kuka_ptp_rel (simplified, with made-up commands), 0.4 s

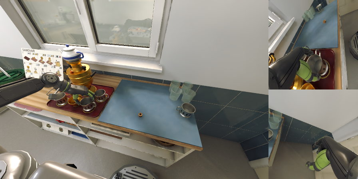R joints 126 93 -86 124 79 -105 52, 340 -440 303, -1 -1 -100, 88 -48 0, 38, tips 15 10 124, 15 84 125, 6 43 74, -10 40 66, -22 39 60. L joints 76 90 -87 98 119 -55 -56, 399 422 76, 0 0 -100, -61 80 0, 66, tips 15 -6 124, 24 -88 125, 6 -87 125, -10 -43 56, -22 -41 51. Torso joints 330. Base. Head 14 43. Camera 100 21 544, 71 18 -68, 25 -97 0

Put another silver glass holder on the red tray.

R: GRIP(38.1)
L: PTP_REL {A1 -1.10, A2 0.07, A3 -0.79, A4 -0.45, A5 1.54, A6 2.20, A7 -3.44}
L: GRIP(51.3)
